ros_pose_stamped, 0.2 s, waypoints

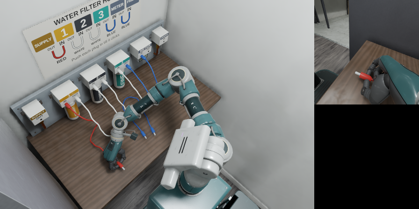R 353 34 808, -42 -3 -91, -7 100 0, 2, tips 17 35 104, 18 59 108, 6 45 62, -10 43 56, -22 42 51. Base. Camera 29 258 1916, 34 -45 -83, -71 -70 9
pose: {position: {x: 0.3528, y: 0.0338, z: 0.8081}, orientation: {x: 0.035, y: -0.976, z: 0.007, w: 0.215}}
gripper: {position: 0.0016}
thumb: {thumb_x: 0.0170, thumb_y: 0.0352, thumb_z: 0.1045}
index: {index_x: 0.0184, index_y: 0.0587, index_z: 0.1084}
middle: {middle_x: 0.0063, middle_y: 0.0451, middle_z: 0.0622}
ring: {ring_x: -0.0099, ring_y: 0.0425, ring_z: 0.0562}
little: {little_x: -0.0217, little_y: 0.0415, little_z: 0.0508}
base: {forward: 0.0000, left: 0.0000, turn_left: 0.000}

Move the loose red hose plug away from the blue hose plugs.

pose: {position: {x: 0.3569, y: 0.0574, z: 0.8037}, orientation: {x: -0.040, y: -0.976, z: -0.012, w: 0.216}}
gripper: {position: 0.0000}
thumb: {thumb_x: 0.0192, thumb_y: 0.0499, thumb_z: 0.0967}
index: {index_x: 0.0216, index_y: 0.0424, index_z: 0.0982}
middle: {middle_x: 0.0063, middle_y: 0.0451, middle_z: 0.0621}
ring: {ring_x: -0.0100, ring_y: 0.0427, ring_z: 0.0558}
little: {little_x: -0.0212, little_y: 0.0410, little_z: 0.0511}
base: {forward: 0.0001, left: 0.0000, turn_left: 0.000}
